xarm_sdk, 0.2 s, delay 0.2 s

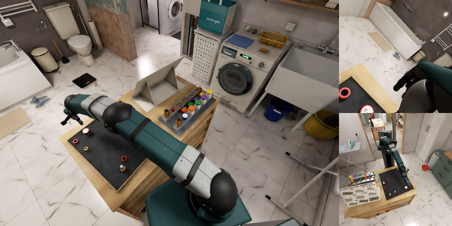R 658 494 156, 0 0 -100, 78 62 0, 34, tips 15 13 124, 15 81 125, 7 44 74. Base. Head -18 52. Camera 12 150 870, 59 -19 -79, -31 -95 0
arm.set_servo_cartesian([657.8, 494.1, 155.9, 179.9, 0.1, 128.5])
arm.set_gripper_position(305)
arm.move_thumb(15.0, 12.7, 124.2)
arm.move_index(15.2, 80.7, 125.4)
arm.move_middle(6.5, 43.5, 74.0)
base.move(0.0, 0.0, 0.0)
head.move(-18.2, 51.8)

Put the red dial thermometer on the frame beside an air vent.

arm.set_servo_cartesian([657.8, 494.2, 114.6, 179.9, 0.2, 128.4])
arm.set_gripper_position(307)
arm.move_thumb(15.6, 12.5, 124.2)
arm.move_index(15.3, 80.9, 125.4)
arm.move_middle(6.5, 43.5, 74.1)
